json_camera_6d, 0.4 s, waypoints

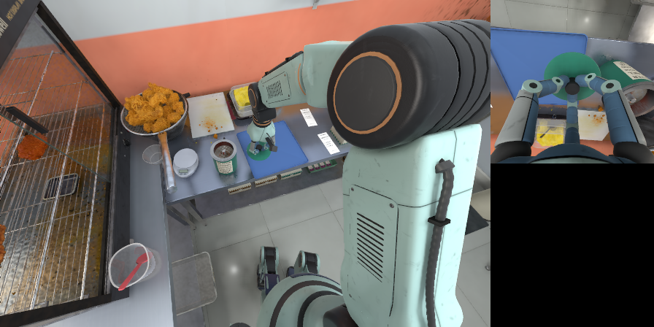R 54 -61 706, 1 49 87, -99 -11 7, 12, tips 0 -14 145, 13 7 145, -12 7 146. Camera 723, 0 -49 -87
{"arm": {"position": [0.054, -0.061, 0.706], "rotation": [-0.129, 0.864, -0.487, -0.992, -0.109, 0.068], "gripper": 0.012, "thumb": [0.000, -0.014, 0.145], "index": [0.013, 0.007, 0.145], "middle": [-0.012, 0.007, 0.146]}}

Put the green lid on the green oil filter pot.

{"arm": {"position": [-0.026, -0.081, 0.671], "rotation": [-0.128, 0.861, -0.492, -0.992, -0.109, 0.067], "gripper": 0.000, "thumb": [0.000, -0.004, 0.140], "index": [-0.001, 0.000, 0.137], "middle": [0.002, -0.001, 0.136]}}
